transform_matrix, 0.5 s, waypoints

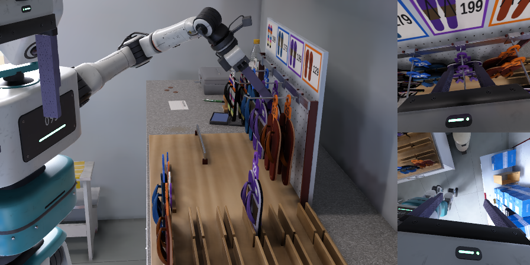R 311 -312 1345, 0 0 -100, 0 -100 0, 128. L 519 494 1182, 60 24 -77, 37 -93 0, 61. Base. Camera 702 -836 1572, -25 90 -36, 96 28 1
right matrix: 1.000 0.000 0.000 0.311 0.000 -1.000 0.000 -0.312 0.000 0.000 -1.000 1.345; gripper: 0.128
left matrix: 0.711 0.373 0.596 0.519 0.284 -0.928 0.243 0.494 0.644 -0.003 -0.765 1.182; gripper: 0.061
base: 0.000 0.000 0.000

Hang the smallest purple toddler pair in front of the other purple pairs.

left matrix: 0.711 0.381 0.591 0.488 0.296 -0.925 0.239 0.470 0.638 0.005 -0.770 1.224; gripper: 0.068
